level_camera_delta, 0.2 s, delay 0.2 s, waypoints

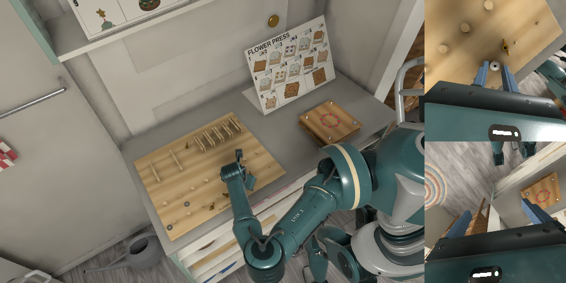R 642 659 696, 0 100 0, -99 0 -16, 110. L 1 951 525, 15 93 33, 91 0 -40, 30. Base. Camera 980, -10 79 61, 99 12 0

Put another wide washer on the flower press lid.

R500500500 L501506502500500500500 B500500500
